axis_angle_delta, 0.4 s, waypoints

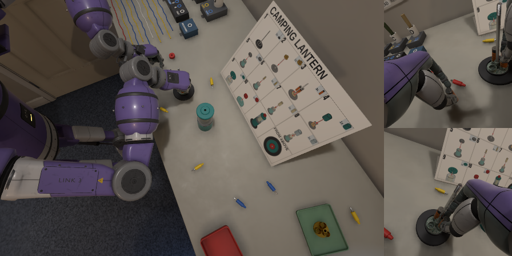R 514 -11 64, 6 20 -98, 95 -30 0, 2, tips 15 34 124, 16 58 125, 6 43 71, -10 40 62. L 452 109 50, 10 -18 -98, -93 -36 -3, 9, tips 16 -31 124, 16 -65 125, 7 -45 63, -10 -43 56. Base. Camera 457 -393 681, 5 32 -94, 93 -37 -8

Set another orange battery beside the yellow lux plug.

right position: -0.5 -0.6 2.1; gripper: 0.0; thumb: 0.1 1.2 -0.3; index: 0.2 -1.1 -0.4; middle: 0.0 0.0 -0.5; ring: 0.0 0.1 -0.5
left position: 0.2 0.0 2.9; gripper: 1.1; thumb: 0.0 0.2 0.0; index: 0.0 -0.1 0.0; middle: 0.0 0.2 0.8; ring: 0.0 0.2 0.9
base: -0.1 0.0 0.0
